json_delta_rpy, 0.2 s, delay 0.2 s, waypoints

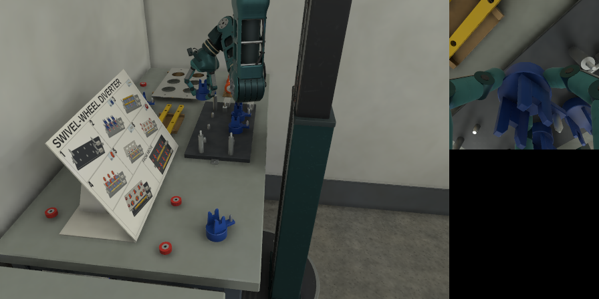R 245 -188 118, 11 -2 -99, -94 -31 -10, 43, tips 0 -30 151, 26 15 151, -26 15 152. Base. Camera 5 955 632, 12 -83 -55, -99 -14 1

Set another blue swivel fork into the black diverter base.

{"arm": {"position": {"x": -35.3, "y": -5.7, "z": -48.9}, "rotation": {"roll": 0.0, "pitch": -0.3, "yaw": -10.7}, "grip": 0.19, "thumb": {"thumb_x": 0.0, "thumb_y": 18.9, "thumb_z": -7.8}, "index": {"index_x": -25.1, "index_y": -14.5, "index_z": -12.8}, "middle": {"middle_x": 24.8, "middle_y": -14.3, "middle_z": -12.6}}, "base": {"forward": 0.7, "left": 0.0, "turn_left": 0.0}}
